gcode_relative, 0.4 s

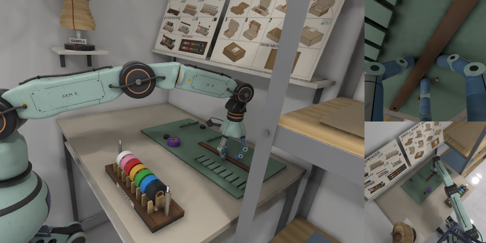R 617 -273 25, 1 0 -100, 100 5 1, 43, tips 0 -29 146, 25 15 146, -26 15 146. Base. Camera -11 -727 450, 60 71 -37, 78 -62 8

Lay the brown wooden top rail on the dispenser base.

G91 G1 X-0.2 Y0.0 Z2.0 A0.0 B0.0 C0.0 S34.2
M100 (thumb) 0.0 5.2 0.5
M100 (index) -4.2 -2.9 0.0
M100 (middle) 4.6 -2.9 0.5
